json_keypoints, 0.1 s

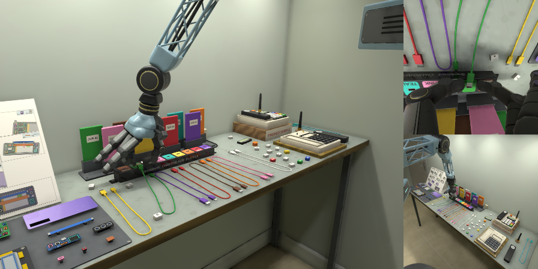R 493 710 867, 6 22 -97, -58 80 14, 23, tips 0 -24 158, 30 124 157, 0 22 161, -30 125 157. Base. Camera -398 589 1231, 95 -9 -29, -9 -100 0
{"arm": {"points": [485.0, 684.1, 983.8, 505.2, 692.8, 863.9, 480.1, 727.8, 870.1], "thumb": [0.0, -24.3, 157.8], "index": [30.3, 124.2, 157.1], "middle": [0.0, 22.5, 160.5], "ring": [-30.3, 124.6, 157.1]}, "base": [0.0, 0.0, 0.000]}

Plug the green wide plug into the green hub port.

{"arm": {"points": [474.1, 678.7, 1001.3, 501.8, 689.7, 883.1, 476.3, 724.6, 888.4], "thumb": [0.0, -24.2, 157.9], "index": [30.3, 124.6, 156.8], "middle": [0.0, 22.6, 160.4], "ring": [-30.3, 124.8, 156.7]}}
